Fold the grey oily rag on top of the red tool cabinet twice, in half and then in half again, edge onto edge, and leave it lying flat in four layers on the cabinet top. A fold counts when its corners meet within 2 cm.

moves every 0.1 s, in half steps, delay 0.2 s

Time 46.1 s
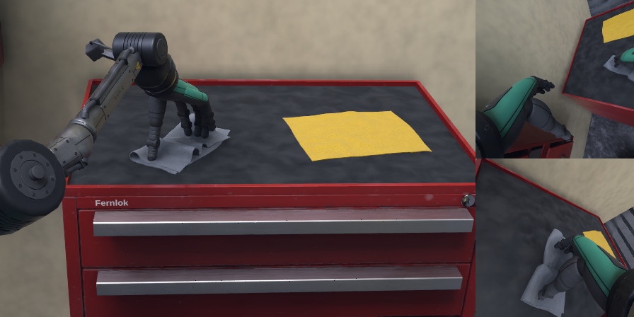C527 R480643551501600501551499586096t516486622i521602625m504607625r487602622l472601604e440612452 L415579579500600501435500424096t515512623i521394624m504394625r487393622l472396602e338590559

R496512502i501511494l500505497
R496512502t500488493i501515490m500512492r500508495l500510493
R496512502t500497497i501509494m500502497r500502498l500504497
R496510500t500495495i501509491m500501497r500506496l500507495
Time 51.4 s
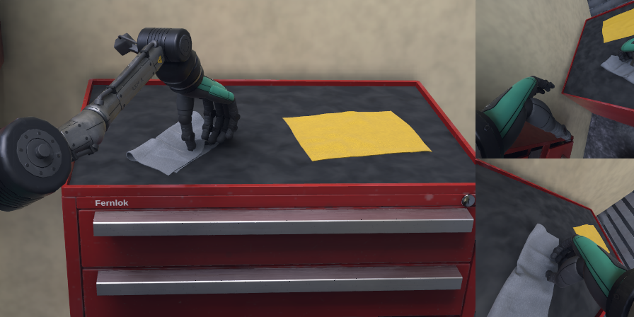C527 R491642553500600500560500580028t515525624i521569625m504568625r487569621l472572610e441607458 L416580579500600501435500424096t515512623i521394624m504394625r487393622l472396602e338590559

Rt500504500i500496500m500495500r500496500l500494500
Rt500504500i500496500m500495500r500496500l500494500
Rt500504500i500495500m500494500r500496500l500494500
Rt500505500i500495500m500494500r500496500l501494500
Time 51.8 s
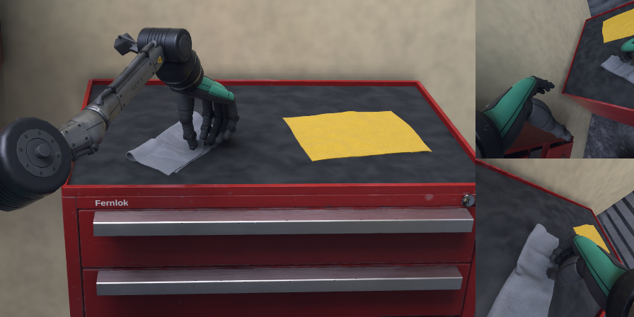C527 R491642553500600500560500580016t515531624i521563625m504561626r487564621l472565610e441607458 L415580579500600501435500424096t515512623i521394624m504394625r487393622l472396602e338590559

Rt500505500i500495500m500494500r500496500l501494500
Rt500505500i500495500m500494500r500495500l500494500
Rt500505500i500495500m500494500r500495500l500494499
Rt499505500i500495500m500494499r500495500l500494499
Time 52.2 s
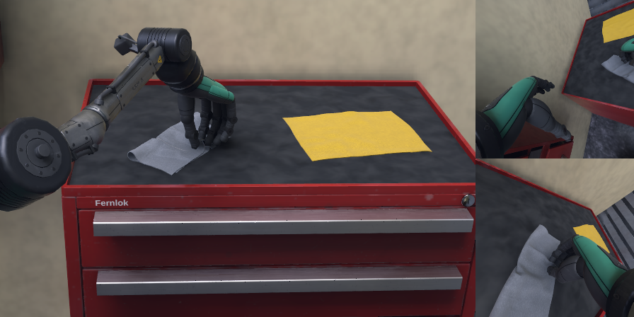C527 R491642553500600500560500580006t515536625i521558625m504555626r487559621l472558610e441607458 L415580579500600501435500424096t515512623i521394624m504394625r487393622l472396602e338590559

Rt499507500i500494500r500495500
Rt500509499i500494499r500495500
Rt500507498i500496499r500495500
Rt501513496i499494498m500495498
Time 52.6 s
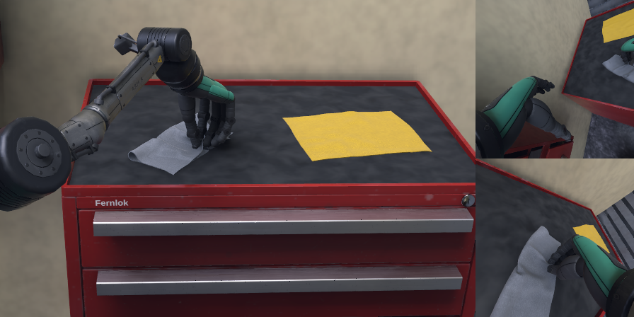C527 R491642553500600500560500580000t515538626i521553626m504550627r487552622l472549609e441607458 L415580579500600501435500424096t515512623i521394624m504394625r487393622l472396602e338590559

Rt501517495i499491497m500494497
hold
hold
hold
R502490504500496500500
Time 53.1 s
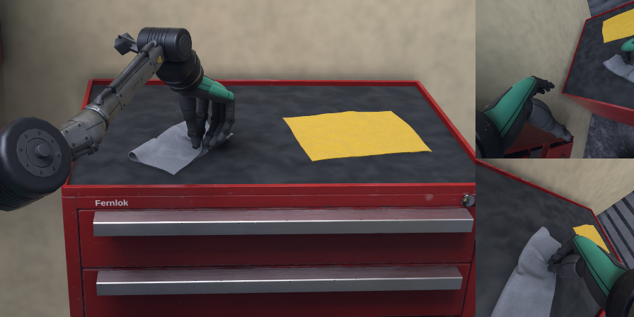C527 R491642553500600500560500580000t515539626i521552626m503549626r487547622l472549609e441607458 L415580579500600501435500424096t515512623i521394624m504394625r487393622l472396602e338590559

R502480508500490498500
R501476516500482498500
R501484520500478500500
R501496524500476500500
R501506522500478500500
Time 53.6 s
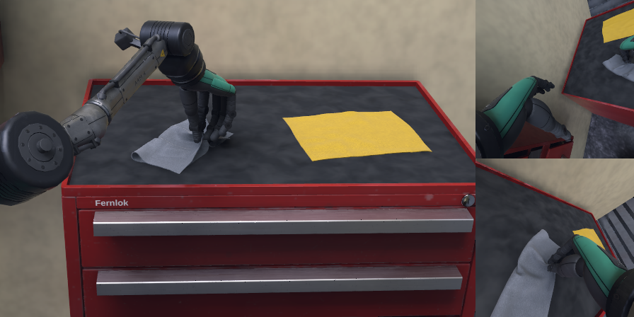C527 R491639554501600500555500584000t515539626i521552626m503549626r487547622l472549609e441605459 L416580579500600501435500424096t515512623i521394624m504394625r487393622l472396602e338590559

hold
R500502504
hold
hold
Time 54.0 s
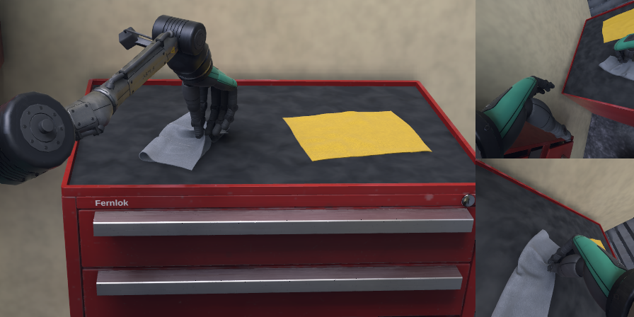C527 R491639558500600500542500591000t515539626i521552626m503549626r487547622l472549609e441602464 L415580580500600501435500424096t515512623i521394624m504394625r487393622l472396602e338590559

R500500500
Rt500515495m501496498
Rt500506498i500500499m501504500r499508501l498507502
Rt500488499i500515501m500515500r499518502l498522502
Rt500477499i500524501m500526501r500525501l500529501
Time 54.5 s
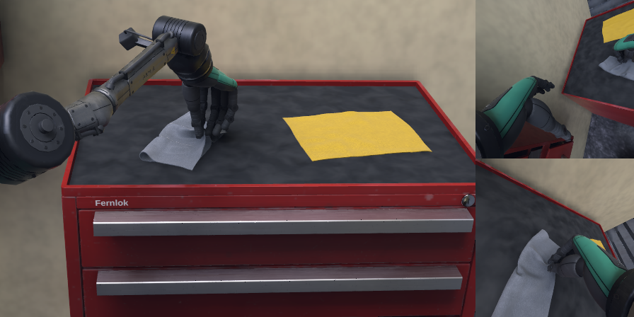C527 R491639558500600500543500590000t515539626i521552626m503549626r487548622l472549609e441602464 L415580579500600501435500424096t515512623i521394624m504394625r487393622l472396602e338590559

Rt500475498i500525498m500525499r500524500
Rt500485499r501514498
Rr501507499l501505498
Ri500502500l501503499
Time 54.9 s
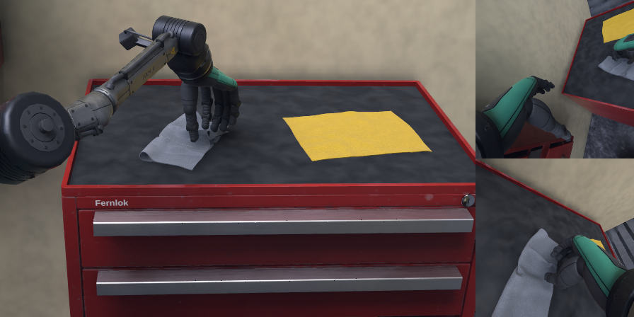C527 R491639558500600500543500590038t515520625i521573627m504573627r487573623l471577611e441602464 L415580579500600501435500424096t515512623i521394624m504394625r487393622l472396602e338590559

hold
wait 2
R500496500
R500494500500498500500
R500492500
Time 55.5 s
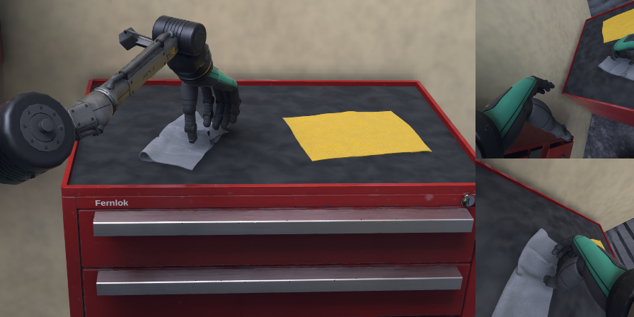C527 R491639558500600500543500590050t515514625i521580625m504579625r488579622l472582609e441602464 L415580579500600501435500424096t515512623i521394624m504394625r487393622l472396602e338590559

R500494498500498500500
R498494498502488500500
R498496498502474500500
R500498498502466500500
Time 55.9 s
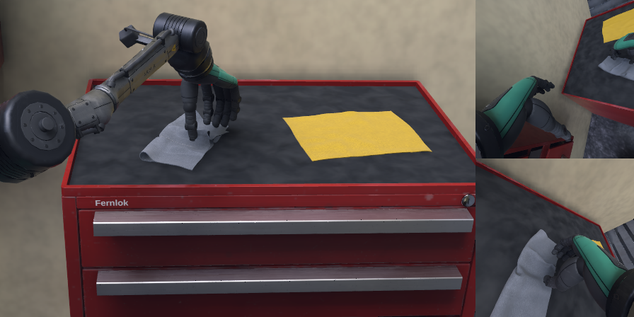C527 R491638558500600500541500591050t515514625i521580625m504579625r488579622l472582609e441601464 L415580579500600501435500424096t515512623i521394624m504394625r487393622l472396602e338590559

R500500500502466500500
R498500500502466498500
R498502500502466498500
R500504498502466500500
